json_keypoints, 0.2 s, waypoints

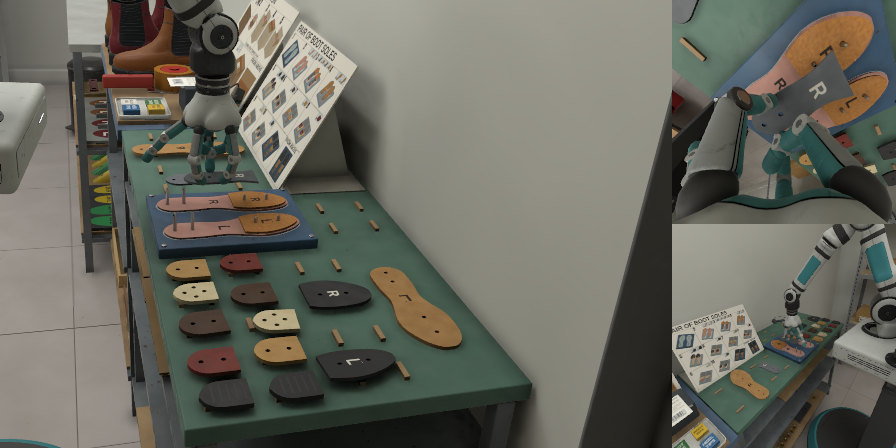R 454 140 95, 0 0 -100, 8 -100 0, 46, tips 0 -26 147, -20 7 94, 18 26 148, -21 28 147, -112 -36 129. Base. Camera 393 -1233 641, 19 89 -42, 98 -18 8
{"arm": {"points": [453.5, 140.5, 214.6, 451.4, 173.3, 94.6, 456.4, 107.5, 94.6], "thumb": [0.0, -26.2, 147.1], "index": [-19.9, 6.7, 93.5], "middle": [17.9, 26.1, 147.7], "ring": [-20.7, 28.3, 147.2], "little": [-111.8, -36.4, 129.2]}, "base": [0.0, 0.0, 0.000]}

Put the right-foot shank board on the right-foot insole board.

{"arm": {"points": [421.0, 147.0, 211.6, 418.7, 172.5, 91.6, 422.5, 121.7, 91.5], "thumb": [0.0, -12.8, 141.3], "index": [-20.1, 6.7, 94.0], "middle": [13.0, 12.4, 141.9], "ring": [-16.6, 19.9, 144.5], "little": [-111.6, -36.4, 129.3]}, "base": [0.0, -0.1, 0.000]}
